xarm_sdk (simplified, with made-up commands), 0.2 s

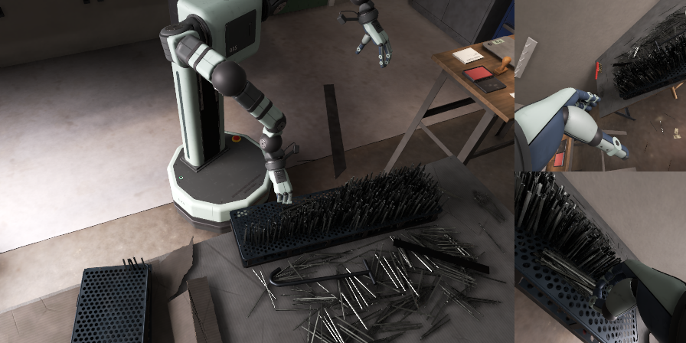R 551 -218 99, 13 0 -99, 85 -52 11, 0, tips 15 32 90, 16 46 91, 5 37 57, -9 35 51. L 504 222 409, 0 0 -100, -100 0 0, 81, tips 13 10 103, 18 -89 104, 3 -89 105, -11 -90 102. Base. Camera 987 -880 1161, -42 49 -76, 73 68 4
right.set_servo_cartesian([550.8, -218.1, 99.3, 173.4, -4.0, 58.9])
right.set_gripper_position(0)
right.move_thumb(14.6, 32.4, 90.1)
right.move_index(15.7, 45.5, 91.4)
right.move_middle(5.4, 36.5, 57.3)
right.move_ring(-8.5, 34.8, 50.6)
left.set_servo_cartesian([504.1, 221.6, 408.8, 179.9, 0.0, -90.0])
left.set_gripper_position(850)
left.move_thumb(12.6, 10.3, 103.3)
left.move_index(17.7, -89.0, 104.3)
left.move_middle(3.4, -89.5, 105.3)
left.move_ring(-10.6, -90.1, 102.1)
base.move(0.0, 0.0, 0.0)

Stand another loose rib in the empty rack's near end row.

right.set_servo_cartesian([560.4, -216.9, 112.7, 171.3, 4.2, 64.4])
right.move_thumb(14.9, 34.4, 89.1)
right.move_index(16.0, 43.5, 90.3)
right.move_middle(5.4, 36.5, 57.2)
right.move_ring(-8.5, 34.8, 50.5)
left.set_servo_cartesian([504.1, 221.5, 408.8, 179.9, 0.0, -90.0])
base.move(-0.1, -0.2, 0.0)
